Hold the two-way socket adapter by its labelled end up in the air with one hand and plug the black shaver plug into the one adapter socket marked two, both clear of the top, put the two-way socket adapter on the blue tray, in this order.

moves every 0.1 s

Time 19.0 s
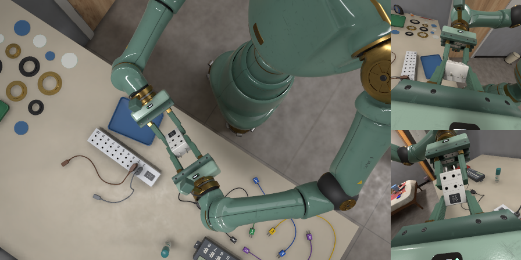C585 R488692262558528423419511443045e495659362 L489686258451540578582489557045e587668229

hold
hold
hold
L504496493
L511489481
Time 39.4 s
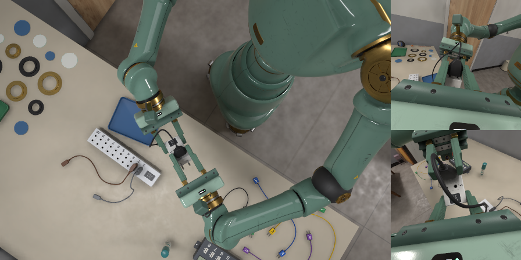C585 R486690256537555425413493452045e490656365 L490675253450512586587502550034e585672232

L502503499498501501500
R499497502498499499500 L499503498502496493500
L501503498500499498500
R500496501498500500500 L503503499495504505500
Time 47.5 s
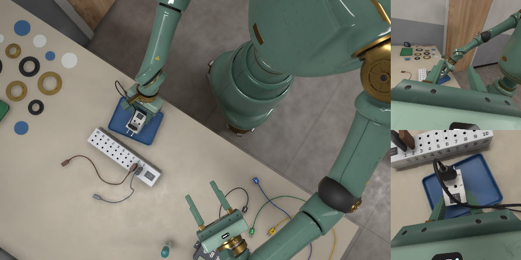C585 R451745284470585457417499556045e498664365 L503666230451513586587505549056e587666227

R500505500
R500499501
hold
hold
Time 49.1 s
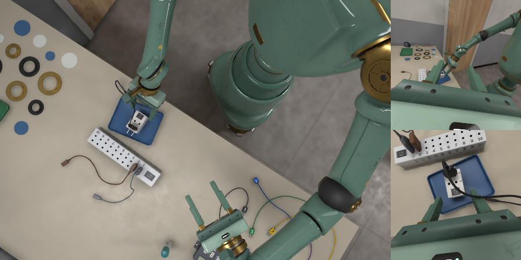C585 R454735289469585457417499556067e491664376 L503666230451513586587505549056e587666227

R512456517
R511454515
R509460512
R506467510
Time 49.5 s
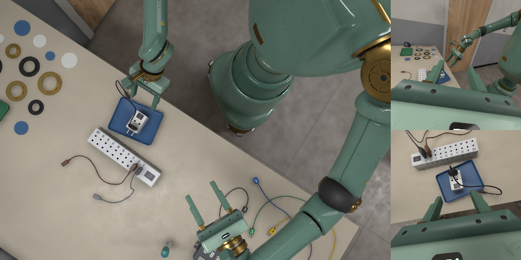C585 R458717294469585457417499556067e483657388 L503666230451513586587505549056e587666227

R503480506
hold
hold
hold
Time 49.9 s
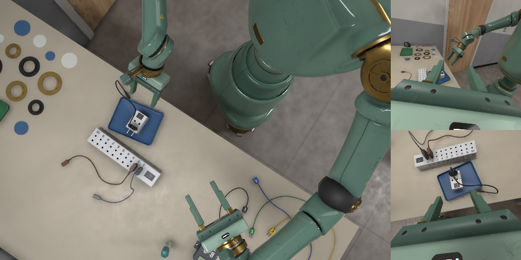C585 R459714295470585457417499556067e481655390 L503666230451513586587505549056e587666227

R501499500
hold
hold
hold
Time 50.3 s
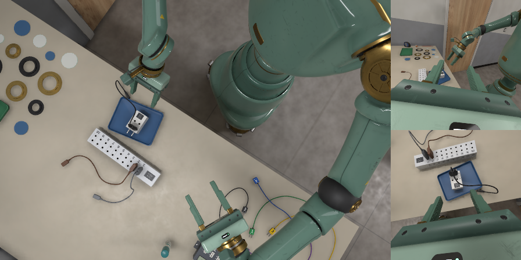C585 R459714295470585457417499556067e481655390 L503666230451513586587505549056e587666227

hold
hold
hold
hold
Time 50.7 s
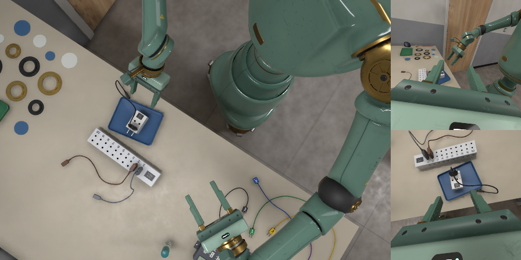C585 R459714295470585457417499556067e481655390 L503666230451513586587505549056e587666227

done
